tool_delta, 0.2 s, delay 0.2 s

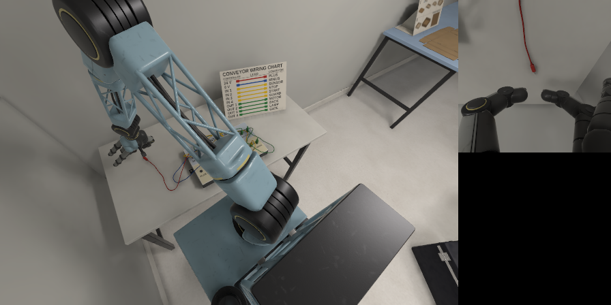R -465 840 550, -24 95 19, -82 -9 -57, 23, tips 0 -25 158, 30 125 157, 0 22 160, -30 125 157. Base. Head -37 58. Camera 971, 0 85 53, 100 0 0

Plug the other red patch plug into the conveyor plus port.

R512513585496490489501t500500500i500500500m500500500 B500500500
